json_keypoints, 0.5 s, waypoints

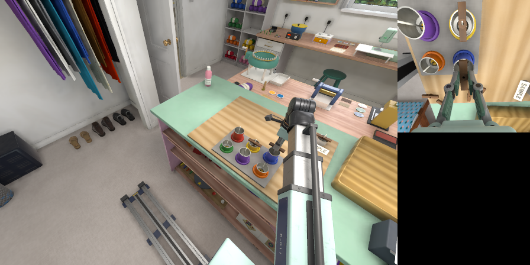R 603 264 134, 0 0 -100, 100 0 0, 18. Base. Camera 13 225 724, 49 47 -74, 69 -73 0
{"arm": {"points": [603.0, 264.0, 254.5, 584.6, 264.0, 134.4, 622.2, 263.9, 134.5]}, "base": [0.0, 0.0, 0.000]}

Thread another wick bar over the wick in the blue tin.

{"arm": {"points": [602.9, 264.0, 227.2, 588.4, 263.9, 107.1, 618.2, 263.9, 107.3]}, "base": [0.0, -0.1, 0.000]}
